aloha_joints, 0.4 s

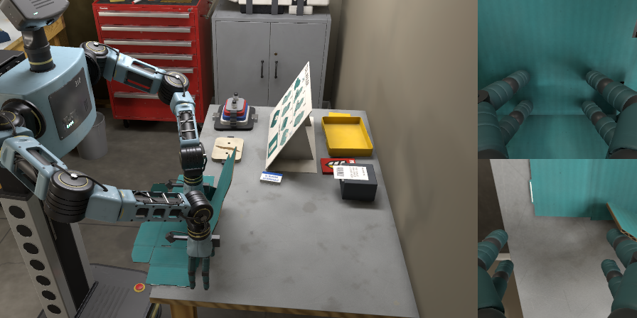R joints 81 36 -107 72 90 -66 -59, 546 -228 850, 1 0 -100, -12 99 0, 100, tips 19 -58 131, 19 58 132, -19 58 131, -19 -59 131. L joints 68 16 -97 80 71 -74 -16, 453 24 817, 0 0 -100, -10 99 0, 56, tips 19 36 131, 19 -35 131, -19 -35 131, -19 36 131. Torso joints 747. Base. Camera 824 -1050 1826, -17 80 -58, 98 20 -1
[1.186, 0.277, -1.694, 1.393, 1.236, -1.289, -0.279, 0.50, 0.019, 0.036, 0.131, 0.019, -0.035, 0.131, -0.019, -0.035, 0.131, -0.019, 0.036, 0.131, 1.418, 0.622, -1.869, 1.252, 1.565, -1.156, -1.038, 0.89, 0.019, -0.058, 0.131, 0.019, 0.058, 0.132, -0.019, 0.058, 0.131, -0.019, -0.059, 0.131, 0.747, 0.000, 0.000, 0.000]

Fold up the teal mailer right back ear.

[1.179, 0.272, -1.697, 1.374, 1.237, -1.279, -0.291, 0.52, 0.019, 0.036, 0.131, 0.019, -0.038, 0.132, -0.019, -0.039, 0.132, -0.019, 0.036, 0.132, 1.474, 0.704, -1.949, 1.611, 1.473, -1.129, -0.748, 0.89, 0.019, -0.058, 0.131, 0.019, 0.058, 0.131, -0.019, 0.058, 0.131, -0.019, -0.058, 0.131, 0.744, 0.000, 0.000, 0.000]
